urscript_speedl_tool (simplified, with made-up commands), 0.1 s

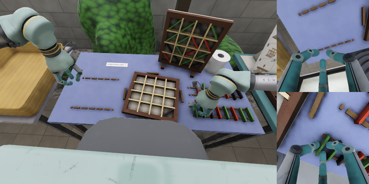R 308 571 258, 0 100 0, 100 0 -6, 21, tips 0 -19 147, 15 9 147, -16 9 147. L -299 424 341, 0 100 0, 99 0 14, 21, tips 0 18 147, 17 -9 147, -16 -9 147. Base. Camera 599, 0 84 54, 100 0 0

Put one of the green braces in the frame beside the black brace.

right: speedl(in_tool([0.000, 0.000, 0.000, 0.00, 0.00, 0.00]), a=5)
right: rq_move(218)
right: set_thumb([0.000, 0.000, 0.000])
right: set_index([0.000, 0.000, 0.000])
right: set_middle([0.000, 0.000, 0.000])
left: speedl(in_tool([0.000, 0.000, 0.000, 0.00, 0.00, 0.00]), a=5)
left: rq_move(218)
left: set_thumb([0.000, 0.000, 0.000])
left: set_index([0.000, 0.000, 0.000])
left: set_middle([0.000, 0.000, 0.000])
set_base([0.000, 0.000, 0.00])
